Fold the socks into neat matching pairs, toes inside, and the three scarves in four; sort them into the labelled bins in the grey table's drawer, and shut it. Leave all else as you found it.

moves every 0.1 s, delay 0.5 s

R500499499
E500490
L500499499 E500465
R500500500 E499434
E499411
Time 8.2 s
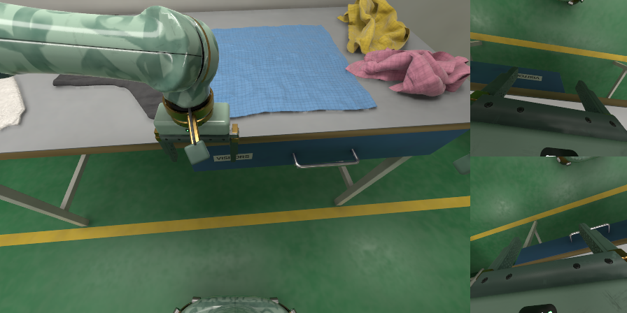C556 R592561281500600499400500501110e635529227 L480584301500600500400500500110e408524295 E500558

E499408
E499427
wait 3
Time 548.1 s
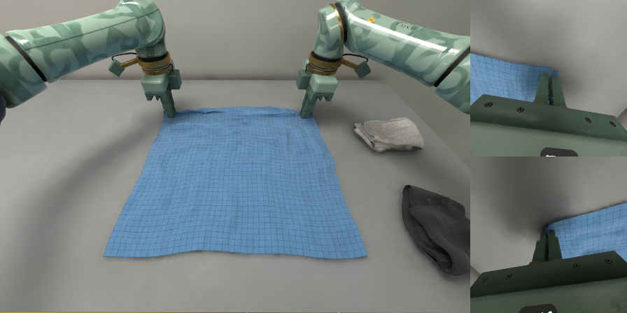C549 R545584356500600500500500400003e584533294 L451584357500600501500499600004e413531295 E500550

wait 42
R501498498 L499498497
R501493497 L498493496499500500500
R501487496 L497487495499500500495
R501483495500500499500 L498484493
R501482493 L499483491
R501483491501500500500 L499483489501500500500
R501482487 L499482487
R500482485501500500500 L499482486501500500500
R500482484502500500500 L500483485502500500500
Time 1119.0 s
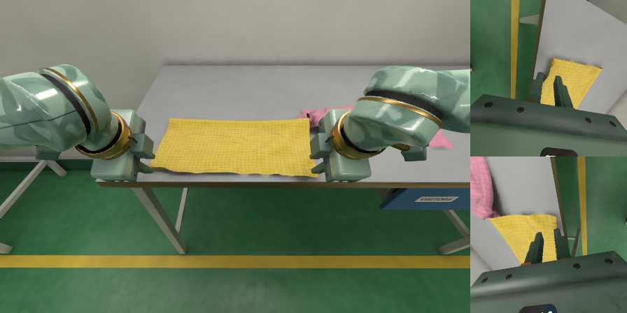C547 R540578314500592538500538408026e609515274 L450578314500593538500462593026e380539276 E500548

R501490503496500500500 L499490502496500500500
R501494502 L500494501
hold
L500499500
hold
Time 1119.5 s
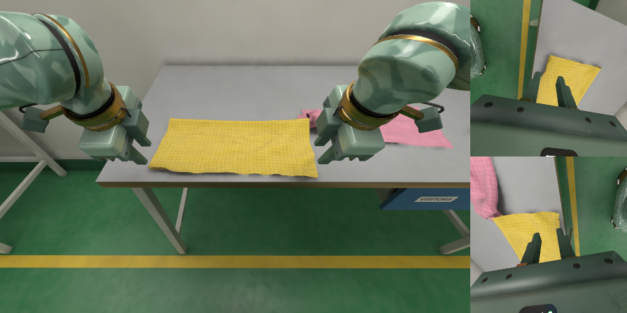C547 R541571315500596528500528404030e609511273 L449571315501596528500472596030e382534277 E500548

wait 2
R498500506499500500500 L506500507499500501500
R497500513498500500493 L513500514498500501493
R496501518497500500500 L518501519497500500500
R495502519497500500494 L519502521497500500495
R494502520496500500500 L520503522496500500500
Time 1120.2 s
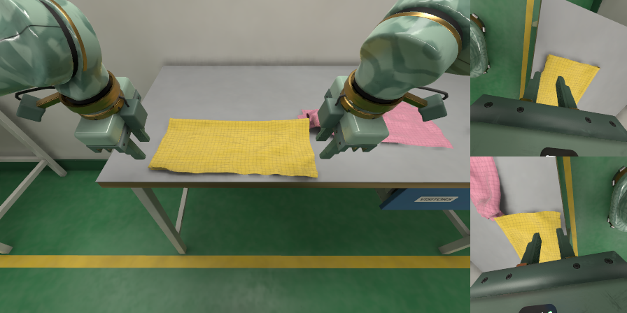C547 R541569316500596526500526404030e608510273 L449569316501597526500474597030e383533278 E500548

R494503522496500500495 L522504523496500500495
R494506522496500501500 L523506523496500500500
R495507522496500501496 L523507523496500500496
R495507521496500500500 L522508523496500500500
R494508520496500500500 L521509522496500500500
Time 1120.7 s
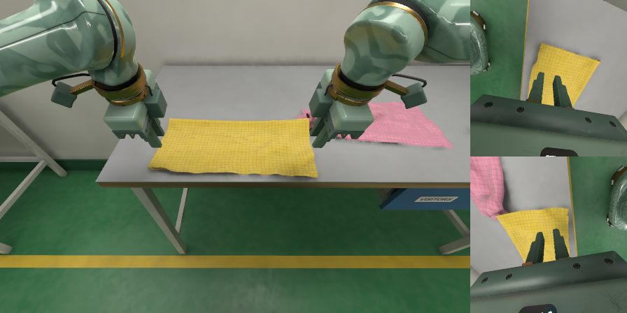C547 R539570324501598521500521402018e602511279 L457570325500598521500479598018e394532287 E500548

R494510519496500500500 L520511519496500500500
R496510518496500500492 L519512518497500500491
R496511515497500500500 L517512517497500500500
R496513514498500500500 L516513515498500499500
R497516513 L514516512
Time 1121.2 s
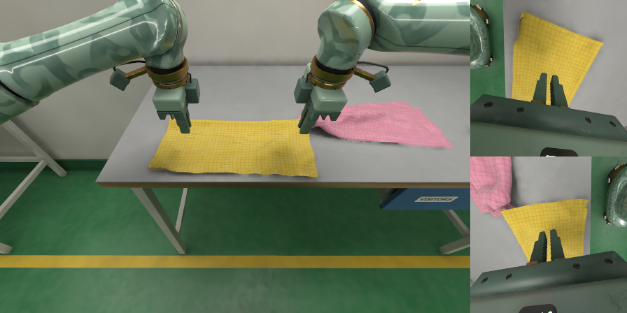C547 R536574337500599512500512401008e593514286 L469574338499599511500489599009e412534295 E500548

R497519510 L511519510
R498519508 L509519508
R499516507 L507516507
R499509503 L504510503
hold
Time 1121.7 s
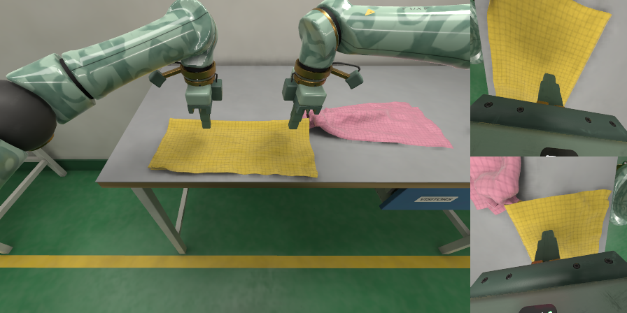C547 R534581346500600505500505400000e584519292 L479582348499600505500495600000e426539298 E500548

R500499499 L500499499500500500500
hold
hold
hold
hold
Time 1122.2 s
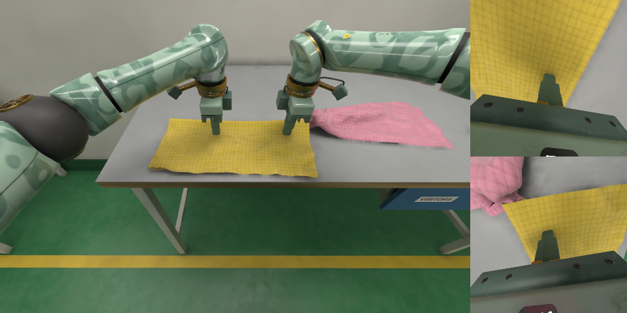C547 R533589349501600505500505400000e581523293 L483590351500600505500495600000e431543298 E500548

R500500499 L500500499
R500501499
R500502499
L499500500
R500501499
R500501500 L500500499
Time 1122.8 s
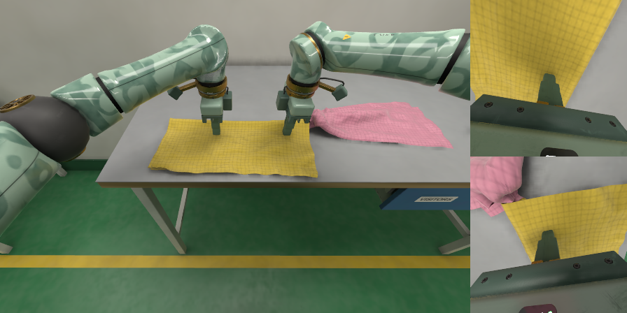C547 R533589350500600505500505400000e582523294 L483590351500600505500495600000e431543299 E500548

R500501500
R500501499 L500500499
R500501499
R500501499 L500500499
R500501500 L500500500
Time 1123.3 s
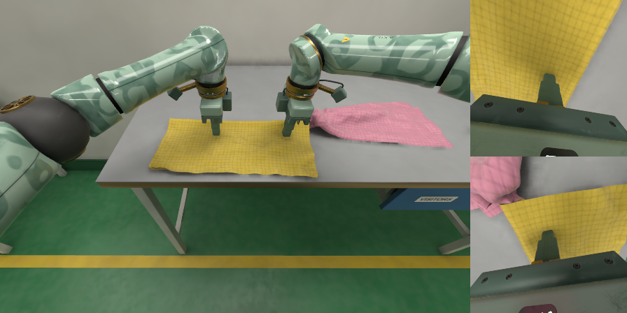C547 R533590350500600505500505400000e582524294 L483590351500600505500495600000e431543299 E500548

R500501502 L500500502
R500501505 L500500504
R500501506 L500500504
R500501507 L500500504
R500501507 L500500505
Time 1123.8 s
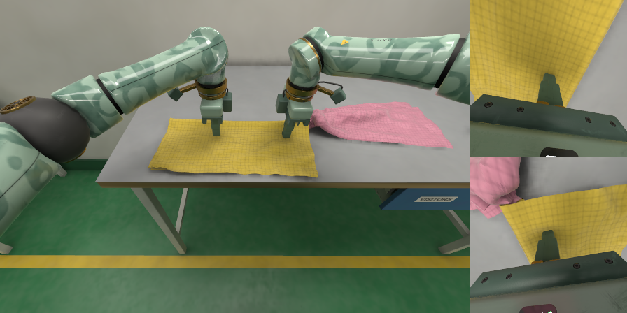C547 R533591350500600505500505400000e582525294 L483591351500600505500495600000e431544299 E500548

R500501507 L500500505
R500501507 L501500504
R500501507 L500500505
R501501508 L500500505
R501502508 L500500505
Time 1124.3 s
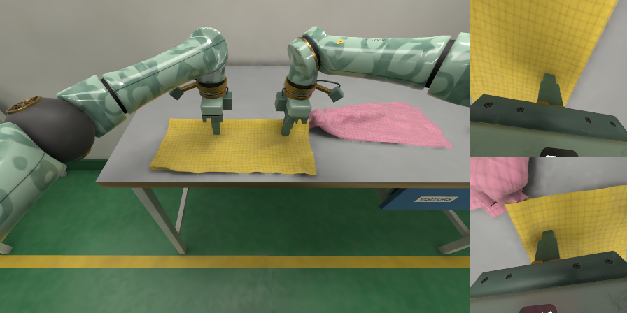C547 R533592353500600505500505400000e579526295 L482591354499600505500495600000e434544299 E500548

R500502507 L500500505
R500501507 L500500504
L500500503
L500500501
hold
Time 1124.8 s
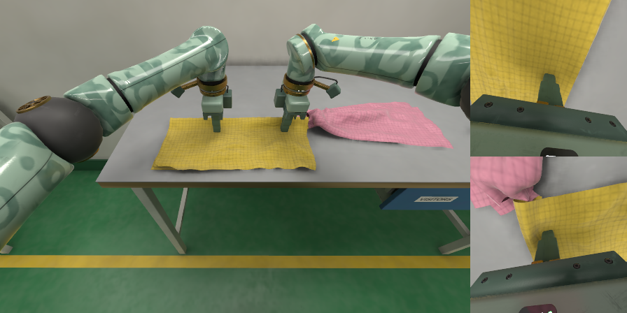C547 R533592357500600505500505400000e575527296 L483591357500600505500495600000e437543299 E500548

hold
hold
hold
hold
hold
L500501500
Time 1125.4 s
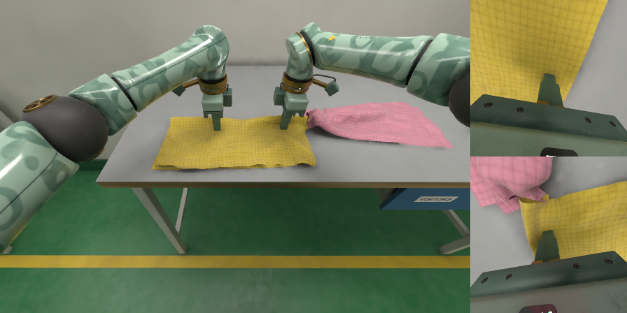C547 R533592359501600505500505400000e573527297 L483591358500600505500495600000e438543299 E500548

R500501501
R500501502 L500501502
R500501503 L500501503
R501501503 L500501504
R500501503 L500501504
R500501503 L500500504
R500501503 L500500504
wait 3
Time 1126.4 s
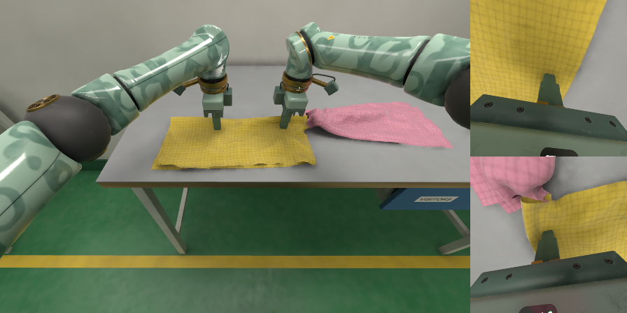C547 R533592360501600505500505400000e572528297 L483591359500600505500495600000e440543299 E500548

R500492500 L499491500
R500482500 L499481500
R500477500500498501500 L500477499500498500500
R500479499500496501510 L500479497500496500510
R500482499500492500508 L498481495499492500508
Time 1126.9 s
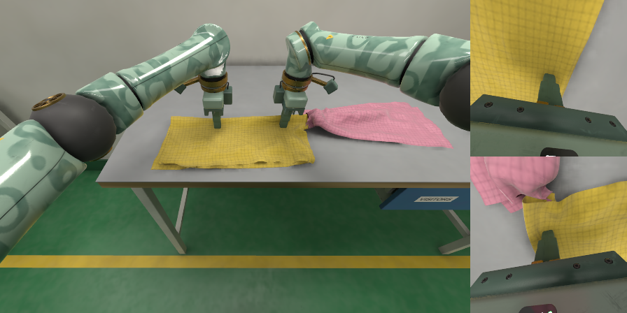C547 R533592361501600505500505400000e571528297 L483591361500600505500495600000e442542299 E500548

R499483497499489499500 L495483492498489500500
R497482496499488500505 L494483487499488500500
R497483496499487500510 L493483483499487499506
R497486496499486500500 L492485479498486499500
R496488496498485500505 L492488477498486500513
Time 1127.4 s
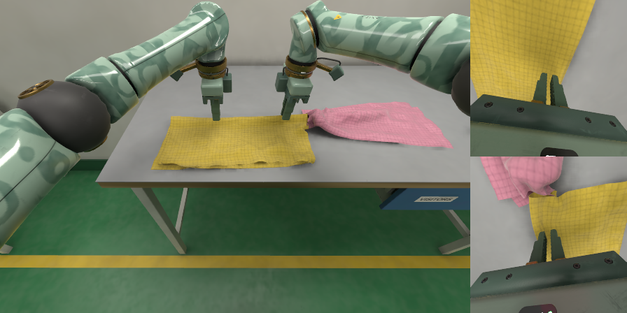C547 R533582361500600505507505400006e571522296 L482581360499600504493496600010e441537299 E500548

R496491495498485500500 L495491475498485500500
R495493495499485499504 L497493475498485499504
R495495495500485499500 L500496475498485499500
R493496495501485500504 L502497474499484500504
R492497494501485501500 L503497473499484500500
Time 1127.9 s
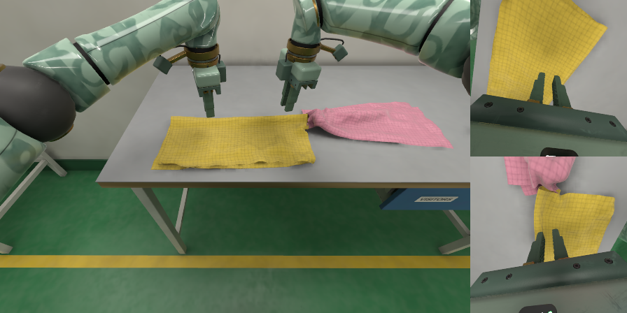C547 R531573359499600501532501405021e569518296 L478573350499600502468498595020e429532298 E500548

R491497494500485500504 L504497472499485500504
R490498494500485500500 L506498472499485500500
R489498494501485500503 L507498472499485500504
R489498494501486500500 L508498471499486500500
R488497493500487500503 L509498471500487500503
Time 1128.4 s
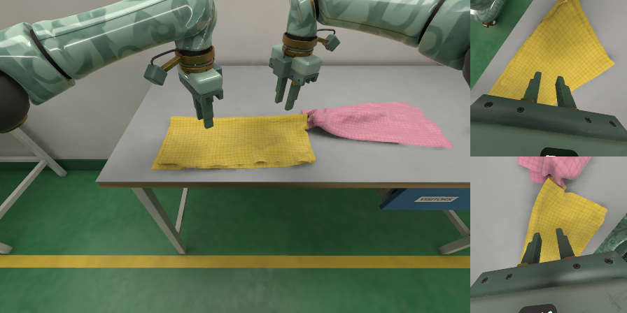C547 R528571357499600500558501419029e568516295 L478571336500600501441499581028e419527296 E500548

R487498493500487500500 L510499472500487500500
R488499494500488500500 L510499473499488500500
R489499495500489501500 L510499475499489499500
R489499495500490501505 L510499476500490499504
R490499495501491500500 L509499478500492500500
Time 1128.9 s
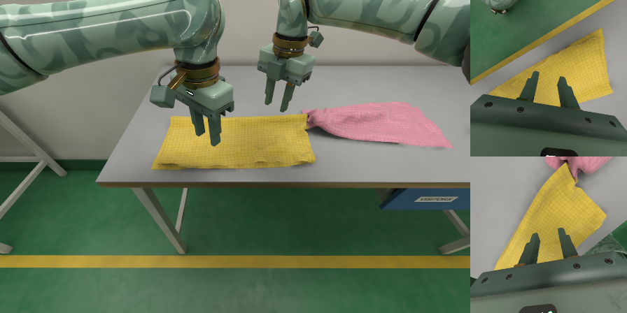C547 R522570354500600500578500438039e565515295 L482570321499600501421499562039e416521294 E500548

R492499495501493500500 L508499482499493500500
R495499497500496500500 L505499490
L502499496500499500500
hold
hold
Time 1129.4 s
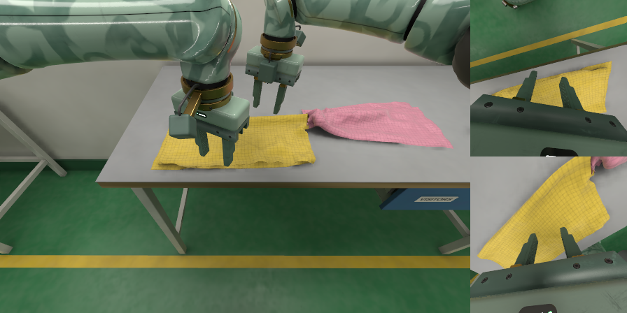C547 R515570351500600500590500456044e563514295 L488570308500600500410500544043e417515293 E500548

B500499501
B502494507
B505483518
B508470531
B511460542
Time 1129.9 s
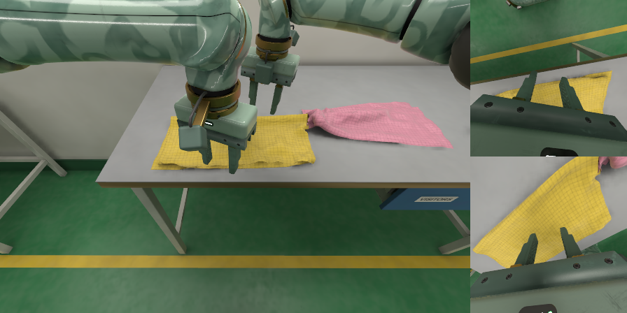C547 R514570350500600500591500459044e562514295 L489570305500600500409500541043e418513293 E500548

B514452550
L500500500 B516446556
B518443560
B518443561
B517446558
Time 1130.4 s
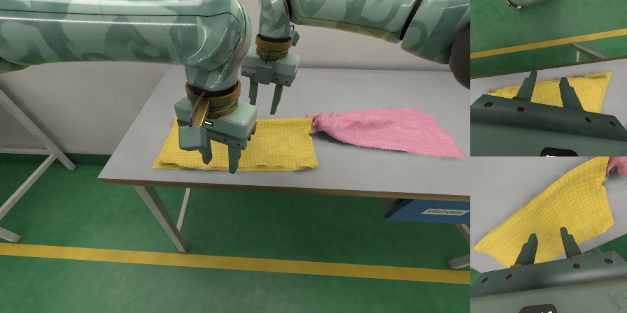C547 R514570350500600500591500459044e562514295 L489570305500600500409500541043e418514293 E500548

B515451553
B512458545
B509467534
B506479522
B502491510
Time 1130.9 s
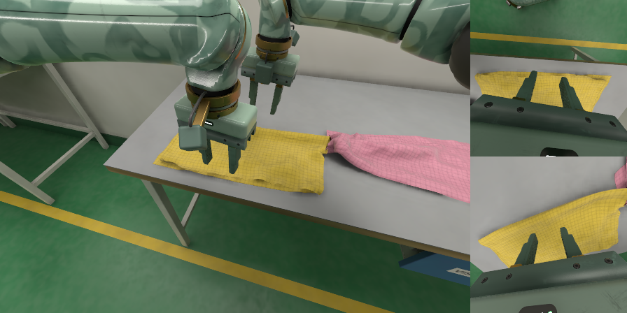C547 R514570350500600500591500459044e562514295 L489570305500600500409500541043e418514293 E500548

hold
hold
hold
hold
R500503498 L502504501
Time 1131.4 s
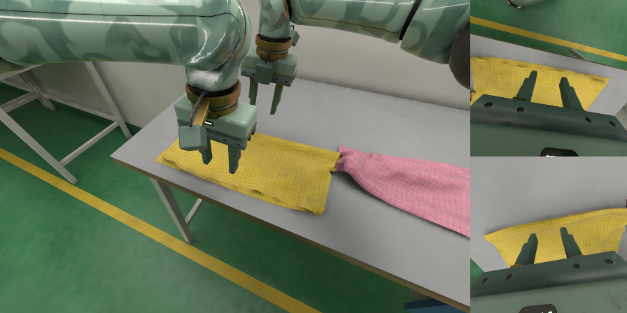C547 R514570350500600500591500459044e562514295 L489570305500600500409500541043e418513293 E500548

R500508497 L505508502501500499500
R500512498 L506513503502500499500
R500514498 L506515503
R500516497 L506516502502500499500
R501517497500500500503 L506517502502500499503
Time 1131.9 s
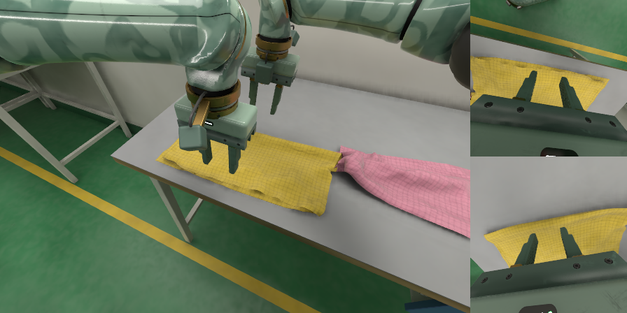C547 R514571350500600500591500459044e562514295 L489570306500600500409500541043e419514293 E500548

R500517498 L505518502502500499500
R500518499 L504518502502500499500
R500517499 L503518501
R500516499 L502517500
R500514499 L501514500
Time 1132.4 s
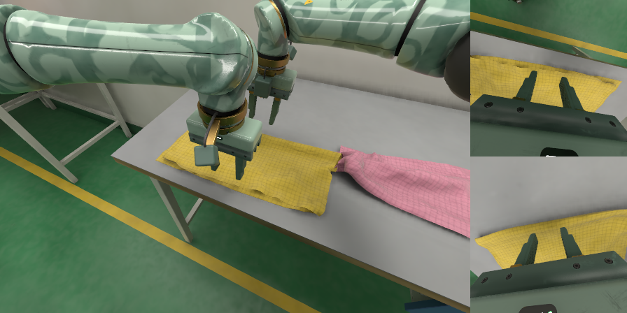C547 R514579349500600500591500459046e564519296 L493579307501600503409500541046e421520295 E500548

R500512499 L501510500
R500506499 L501506499
R500501500501500500497
hold
hold
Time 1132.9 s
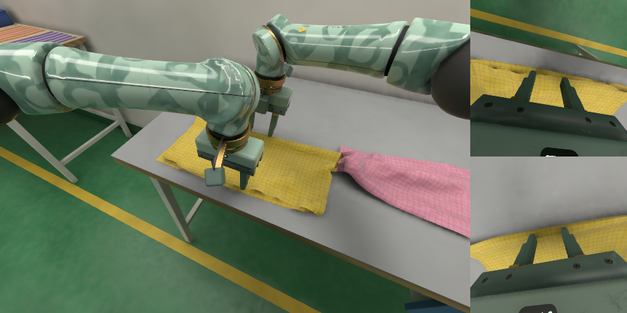C547 R514589349500600500591500459047e565524297 L494589308502600505409500541046e422526297 E500548

hold
hold
hold
R500499499500500500503
hold
hold
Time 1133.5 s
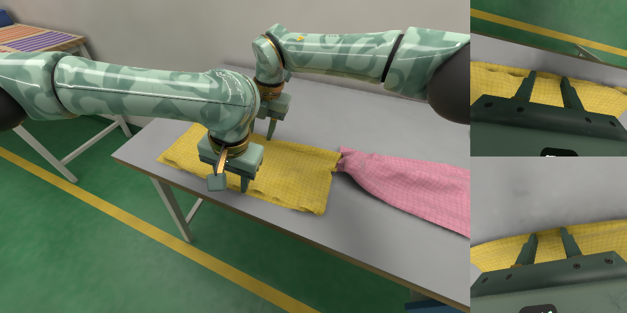C547 R514591349500600500591500459044e565525297 L494591308502600505409500541046e422528297 E500548

R500499500500500500497
hold
R500499499500500500490
hold
R500499499500500500510
hold
R500501500 L500500499
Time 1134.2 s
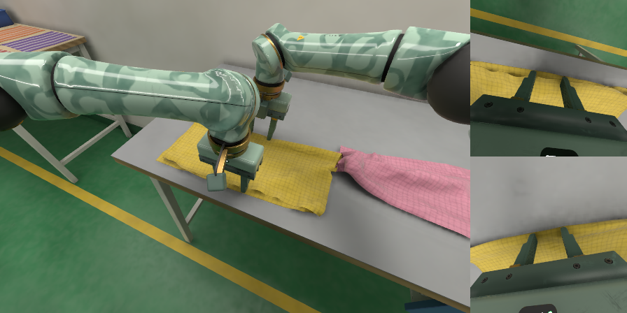C547 R514590349500600500591500459044e565525297 L494591308502600505409500541046e422528297 E500548

R500502500 L500501499
R500503499 L500502500
R500503499 L500502500
R500503499 L500502499500500500497
R500503499 L500502499
L500502499
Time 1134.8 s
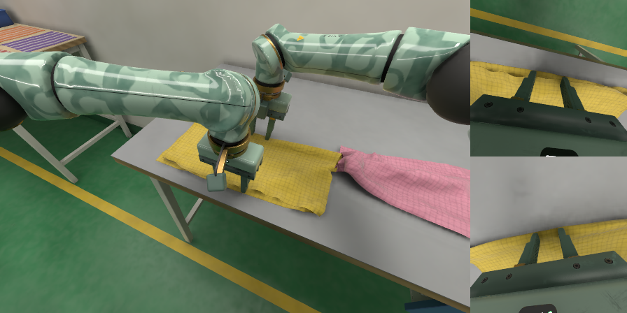C547 R514591349500600500591500459036e565525297 L494591308502600505409500541046e422528297 E500548

hold
R500504500
R500504500500500500500 L500503499
R500503499 L500503499500500500503
R500503499500500500493 L500502499499500500496
hold
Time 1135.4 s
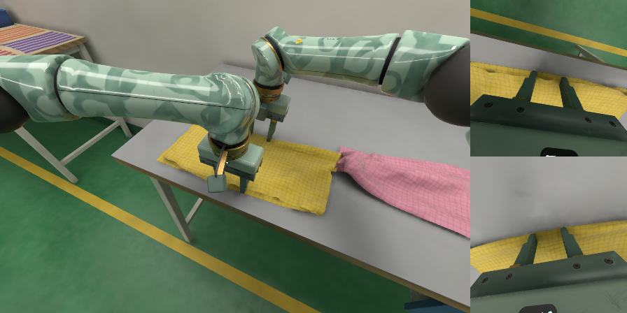C547 R514592349500600500591500459046e565526298 L494592309502600505409500541044e422528297 E500548

hold
R499503500
R499503500500499501496 L500503500500500500494
hold
R499503500500500501494 L500502499500500499495
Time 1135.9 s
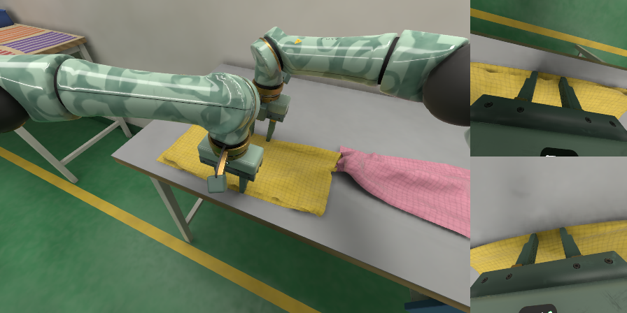C547 R514592349501600500591499459039e564526298 L494592308502600505409500541040e422528298 E500548

hold
R498503500501500501495 L500502500499500500495
L500503500
R499503500500500501495 L500503499500500500494
hold
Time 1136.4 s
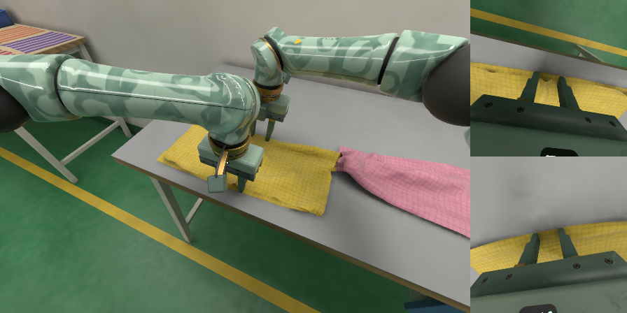C547 R514592349501600500591499459030e564526298 L494592308502600505409500541030e422528297 E500548

R499503500500500501494 L500502499500500499495
hold
R499503500500500500495 L500503500499500500495
hold
hold
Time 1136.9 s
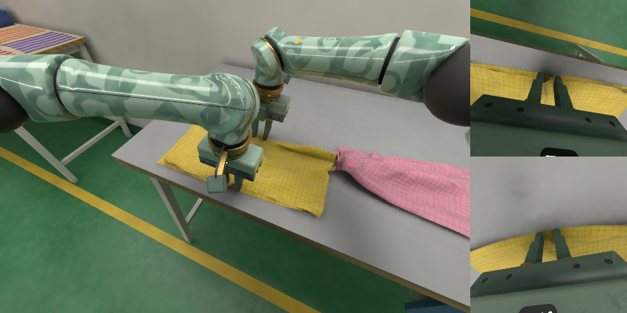C547 R514592349501600500591499459021e565526298 L494592308502600505409499541020e422528297 E500548

hold
R499503500500499501494 L500502499500499500494
R499503500500499501494 L500502499500499500494
L500503500500500500495
hold
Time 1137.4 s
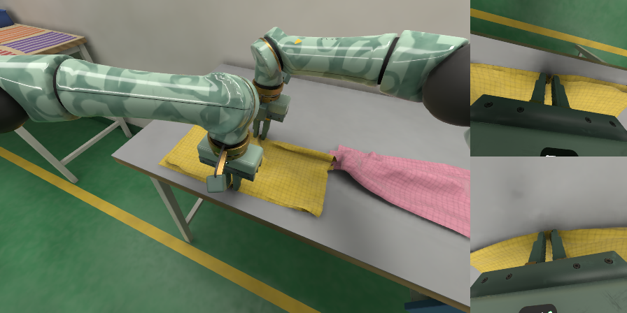C547 R514592349501600500591499459012e564526298 L494592309502600505409500541012e422528297 E500548

hold
hold
R500499500 L501499500498500500500
R500496500 L501495499497500500500
R501491499 L502491498497500501500
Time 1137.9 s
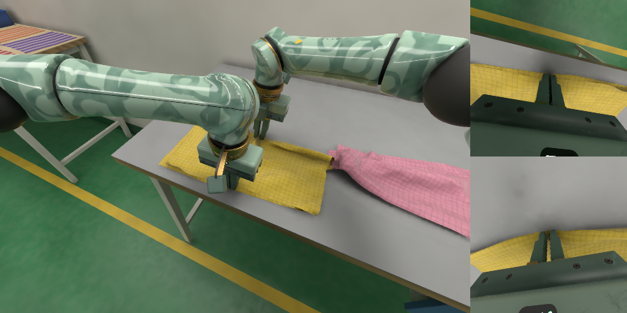C547 R514592349500600500591500459008e565526298 L494592308502600505409499541002e422528297 E500548

R501487498501500500500 L502488497497501501500
R502487498 L503488498
R503487498500501500495 L503487499499500500500
R503486498 L504486498
R503485498 L504486497
R504487497 L504487498
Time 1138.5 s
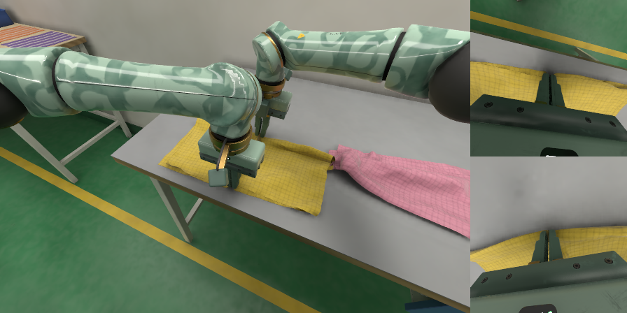C547 R515588349500600500591500460002e566523297 L495588308501600501409501541002e423526297 E500548

R504488497 L504488498
R504490498 L504490497
R503492498 L503492498
R502495499 L502496499
R500498499500499500500
